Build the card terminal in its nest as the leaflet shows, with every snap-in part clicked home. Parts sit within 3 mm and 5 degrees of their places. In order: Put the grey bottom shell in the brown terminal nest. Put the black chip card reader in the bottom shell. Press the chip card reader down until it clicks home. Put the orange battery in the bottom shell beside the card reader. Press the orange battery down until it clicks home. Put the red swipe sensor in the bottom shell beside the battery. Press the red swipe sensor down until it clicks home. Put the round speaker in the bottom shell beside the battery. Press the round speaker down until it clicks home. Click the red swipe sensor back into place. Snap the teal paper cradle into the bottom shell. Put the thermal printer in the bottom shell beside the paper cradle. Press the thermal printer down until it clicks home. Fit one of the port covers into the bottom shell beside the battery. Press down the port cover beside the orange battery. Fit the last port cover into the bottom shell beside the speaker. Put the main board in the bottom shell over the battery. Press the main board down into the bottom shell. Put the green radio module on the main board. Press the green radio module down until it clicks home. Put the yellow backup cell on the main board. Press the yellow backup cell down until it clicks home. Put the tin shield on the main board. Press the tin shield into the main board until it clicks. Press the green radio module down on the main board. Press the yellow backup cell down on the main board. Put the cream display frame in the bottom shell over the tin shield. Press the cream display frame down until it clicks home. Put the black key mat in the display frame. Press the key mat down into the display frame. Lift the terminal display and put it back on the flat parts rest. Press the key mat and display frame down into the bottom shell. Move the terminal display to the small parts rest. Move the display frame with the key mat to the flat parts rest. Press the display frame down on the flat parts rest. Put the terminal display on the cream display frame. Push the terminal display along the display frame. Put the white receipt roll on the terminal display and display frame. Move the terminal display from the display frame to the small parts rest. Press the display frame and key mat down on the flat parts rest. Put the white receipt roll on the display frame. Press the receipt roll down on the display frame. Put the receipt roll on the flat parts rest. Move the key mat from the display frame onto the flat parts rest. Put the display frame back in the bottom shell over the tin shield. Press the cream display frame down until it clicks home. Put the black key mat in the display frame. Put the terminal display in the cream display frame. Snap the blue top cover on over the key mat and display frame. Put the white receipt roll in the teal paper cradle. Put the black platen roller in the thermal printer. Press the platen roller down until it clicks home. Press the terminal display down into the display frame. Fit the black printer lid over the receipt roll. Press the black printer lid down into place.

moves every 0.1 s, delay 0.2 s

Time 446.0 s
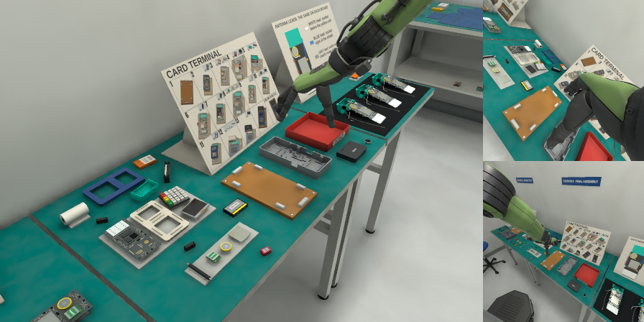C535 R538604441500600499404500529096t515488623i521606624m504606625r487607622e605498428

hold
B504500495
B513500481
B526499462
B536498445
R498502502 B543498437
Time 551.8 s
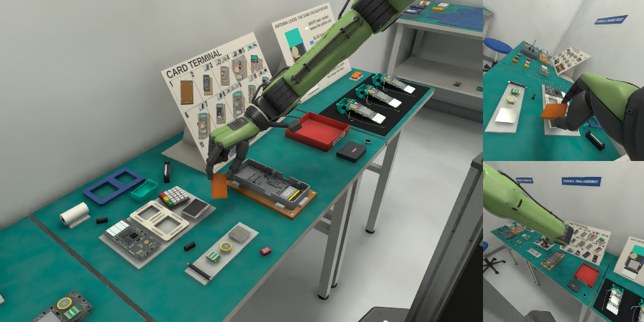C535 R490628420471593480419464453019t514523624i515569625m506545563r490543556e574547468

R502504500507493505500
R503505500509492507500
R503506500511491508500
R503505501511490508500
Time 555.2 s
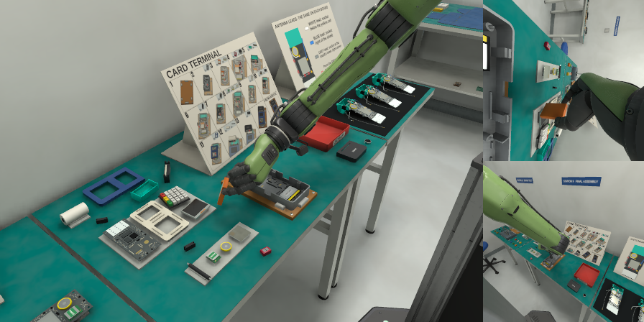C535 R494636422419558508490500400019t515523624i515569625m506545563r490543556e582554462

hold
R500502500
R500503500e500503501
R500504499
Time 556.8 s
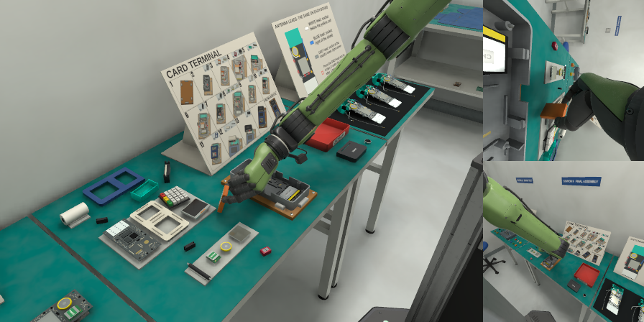C535 R494642422419558508490500400019t515523624i515569625m506545563r490543556e582560462

R500504500
R500503500e500503501
hold
R500502500
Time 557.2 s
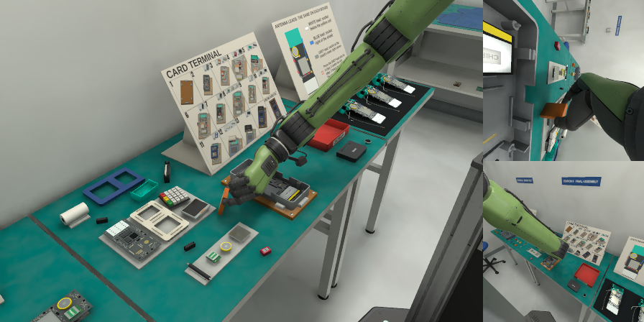C535 R494644422419558508490500401019t516523624i515569625m506545563r490543556e582562461

R500500500t501511498i501490498
hold
hold
Ri502490498
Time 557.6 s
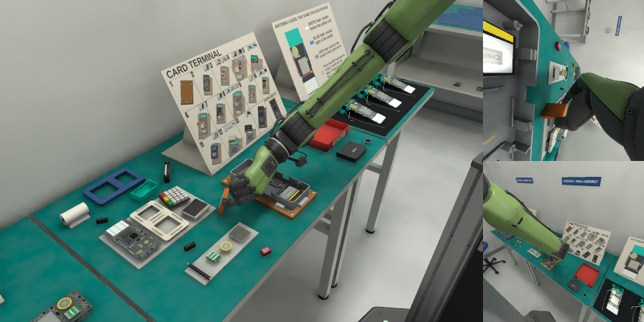C535 R494644422419558508490500400018t515523624i515569625m506545563r490543556e582563462

hold
R501500500t501510498i501491498
R503501500i501491498
R504502499
R505502499
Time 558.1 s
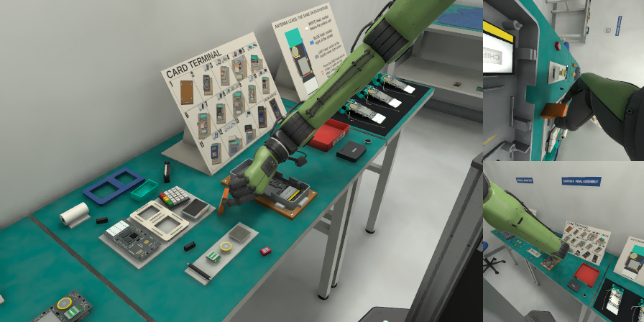C535 R494644422419558508490500400018t515523624i515570625m506545563r490543556e582563462

R504501500500500500500t501511498i501490498
R502501500t502513497i502488497
Rt501510498i502491498
hold
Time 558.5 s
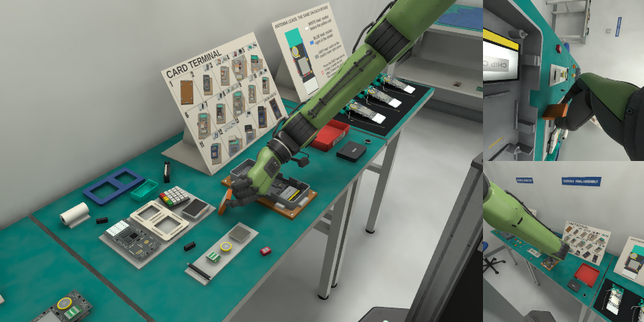C535 R495645422419559508491500400018t515523624i514570625m506545563r490543556e583563462

Rt502512498i502489498
Rt502514497i502487497
R500500500t502516496i502485496
Rt501510498i501491498
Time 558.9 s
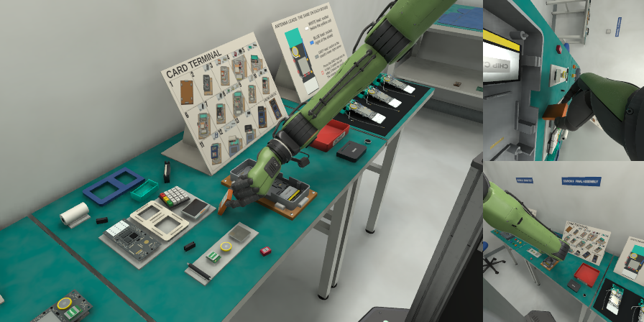C535 R495645422419559508491500400018t515523624i515570625m506545563r490543556e583563462

Rt500502500i500499500
Rt500499500i500501500
Rt500497500i500503500
Rt500496500i500503500
Rt500495500i500505500m500500502r500499501
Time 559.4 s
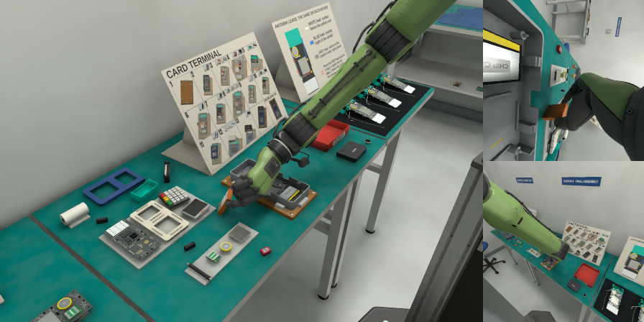C535 R496645422419559508491500400021t515522624i515571625m506545563r490543556e583563462

Rm500499506r500499505
Ri500503500r500497507
Rm500500506r500498507
Rm500500506r500499505
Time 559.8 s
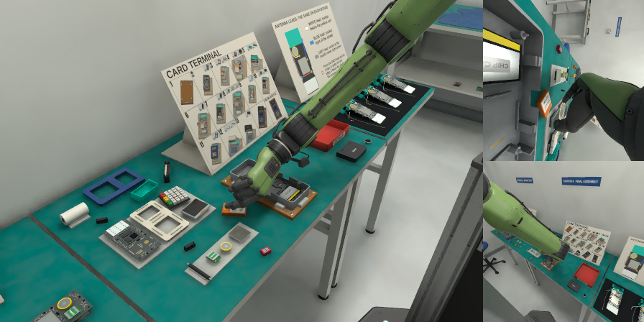C535 R495645422419559508491500400028t514517624i515576625m506544567r490542559e583563462

hold
hold
Rm500500501
hold
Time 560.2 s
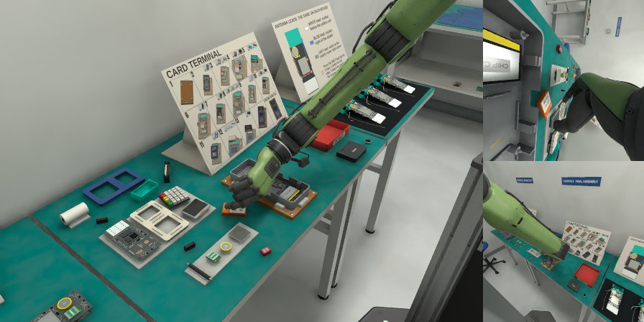C535 R495645422419559508491500400028t514517624i515577625m506544574r490540565e583563462

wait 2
R500498500
R500492500e500492499
R501485500e500484498
R501480499e501479498
R501482499e501482500
